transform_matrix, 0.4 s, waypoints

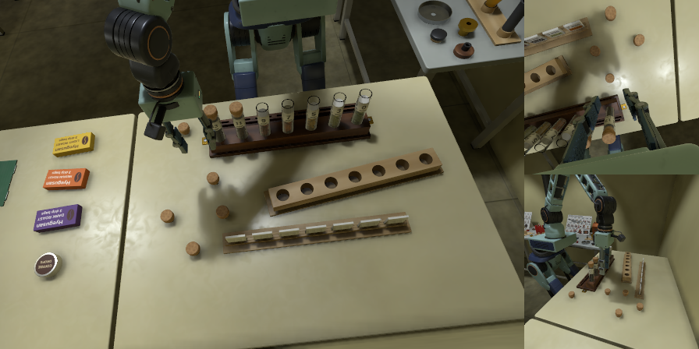R 493 -233 170, -1 1 -100, 0 -100 -1, 52. Base. Camera 868 -79 728, -44 -3 -90, 10 99 -8
matrix: 1.000 -0.004 -0.011 0.493 -0.004 -1.000 0.012 -0.233 -0.011 -0.012 -1.000 0.170; gripper: 0.052
base: 0.000 0.000 0.000

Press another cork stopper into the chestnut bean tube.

matrix: 1.000 -0.004 -0.001 0.587 -0.004 -1.000 0.005 -0.331 -0.001 -0.005 -1.000 0.105
